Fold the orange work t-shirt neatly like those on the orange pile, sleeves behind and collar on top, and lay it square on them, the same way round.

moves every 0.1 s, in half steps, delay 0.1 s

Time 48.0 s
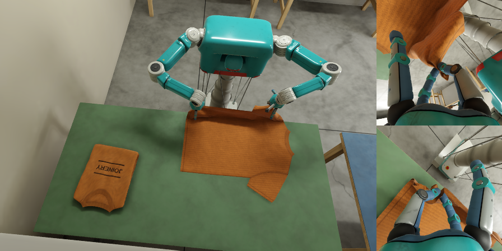C562 R523812448503594533600500490000t500494623i575500622m500508624r425500622e466760476 L635790439503593538400499510001t500506624i583500619m500492624r417500619e695738456

R498498480e513490489 L495500452
R498502480502500500500e511494491 L495504452
R498502480 L495506452
R498502478502500500500 L497510452
R498504480 L497510454
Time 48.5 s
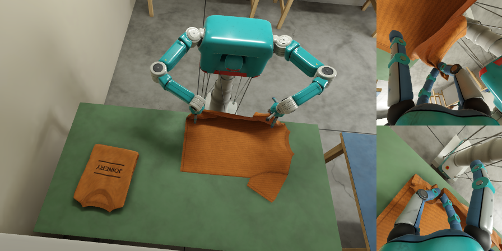C562 R523812442503593535600500490000t500494623i575500622m500508624r425500622e469759473 L634791426503593538400499510001t500506624i583500619m500492624r417500619e687740452

R498504480 L495512454
R498504482502500500500 L495512456
R498504482 L496514458
R498506482 L496516458498500500500
R500508482498500500500 L496518460496500500500
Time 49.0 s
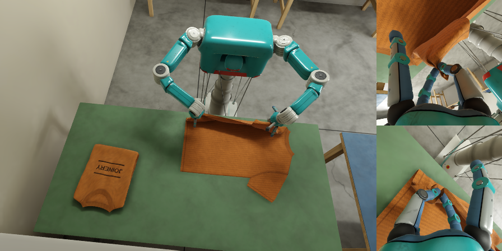C562 R522814436503593537600500490000t500494623i575500622m500508624r425500622e473760470 L633796413503593538400499510001t500506624i583500619m500492624r417500619e678743447

R498508484496500500500 L496522460
R498508484496500500500 L498526462496500500500
R498510484 L496528464
R501512486498500500500 L497528468496500498500
R499512490496500500500 L497528472
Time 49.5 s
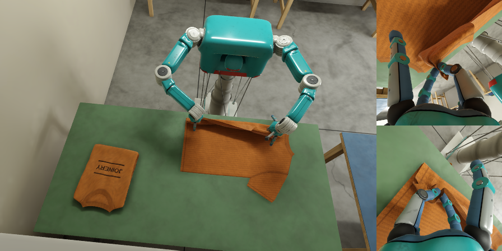C562 R522818431503593535600500490000t500494623i575500622m500508624r425500622e476761469 L632803402502593536400499510001t500506624i583500619m500492624r417500619e668748445

R497508492 L500522478
R500504496 L499514486498500500500
L499506494
hold
R500498502
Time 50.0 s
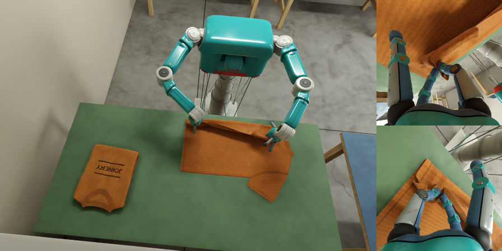C562 R522820430503594534600500490000t500494623i575500622m500508624r425500622e476762469 L632808398503594534400500510001t500506624i583500619m500492624r417500619e664750444

hold
hold
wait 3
R501494506 L501490508
R501492510 L502482516
R502488516 L503474526
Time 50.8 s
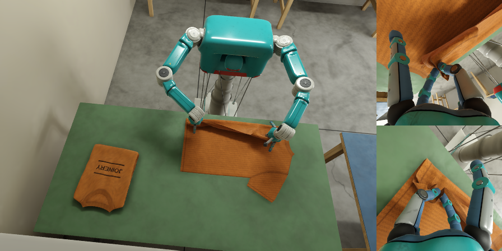C562 R522820430503594534600500490000t500494623i575500622m500508624r425500622e476762469 L632807399503594534400500510001t500506624i583500619m500492624r417500619e666749444

R502486520 L504470534
R500486524 L504466540
R501486526 L505464546
R503486526 L505466548
R503488526 L505470548
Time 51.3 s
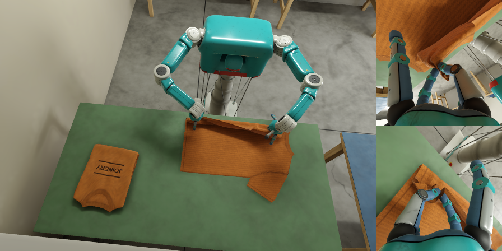C562 R522817436503594534600500490000t500494623i575500622m500508624r425500622e472761471 L633799409503594534400500510001t500506624i583500619m500492624r417500619e678744447

R503490526 L505476548
R501492526 L505480548
R501494526 L503484550
R503496528 L503488550
R503498526 L505492552
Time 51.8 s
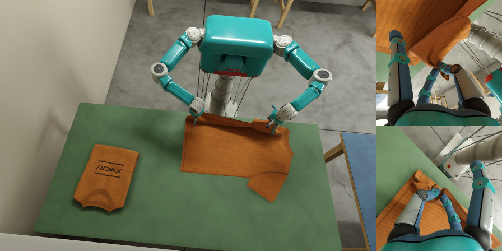C562 R523815442503594534600500490000t500494623i575500622m500508624r425500622e468760474 L634794421503594533400500510001t500506624i583500619m500492624r417500619e687741452

R503498526 L505494552
R503498526 L505494552e528490517
R501500526 L504494554e526488517
R501502528 L504494556
R503502528 L506496554
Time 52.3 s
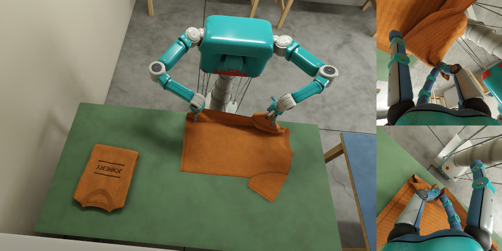C562 R523816449503594534600500490000t500494623i575500622m500508624r425500622e465761476 L635793435503594534400500510001t500506624i583500619m500492624r417500619e695739456

R502502524 L505496550
R500502520 L503496546
R500502518 L502496536
R501502514 L503496526
L502498516502500502500
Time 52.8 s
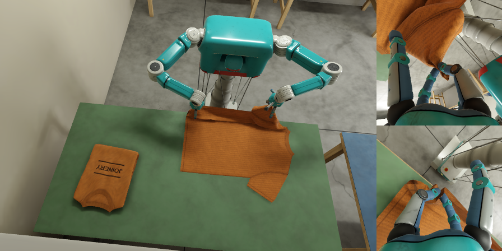C562 R524817454503594534600500490000t500494623i575500622m500508624r425500622e463761478 L636793447503594534400500510001t500506624i583500619m500492624r417500619e700738460

L501498506
hold
hold
hold
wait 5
R500498504 L501500510
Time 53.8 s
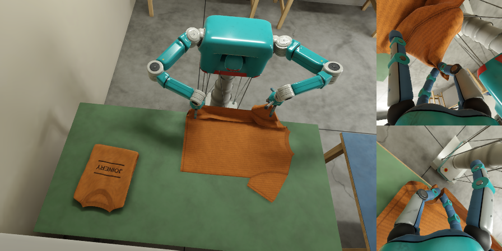C562 R524817455503594534600500490000t500494623i575500622m500508624r425500622e463761478 L636793448502594535400499510001t500506624i583500619m500492624r417500619e700738460

R501500508 L502504520
R501502512 L505508528
R501502514 L508512535
R501504514 L506516542
R502504516 L507520546502500500500
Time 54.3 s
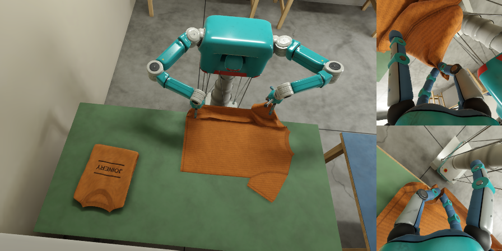C562 R524818457503594534600500490000t500494623i575500622m500508624r425500622e462762479 L637796454502594534400499510001t500506624i583500619m500492624r417500619e703739462

R502504518 L507522546
R502506516 L507522544502500500500
R502506516 L507522544e509504509
R502506516 L506524542502500500500e507504507
R502504516 L504526542
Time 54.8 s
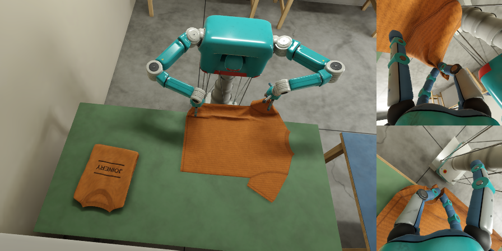C562 R525820461503594534600500490000t500494623i575500622m500508624r425500622e461763480 L639802466503593536400499510001t500506624i583500619m500492624r417500619e707741465

R501504514 L504528540502500500500
R501504514 L504526538
R501504512 L503524532
R501504510 L503520526
R501502508 L502514518
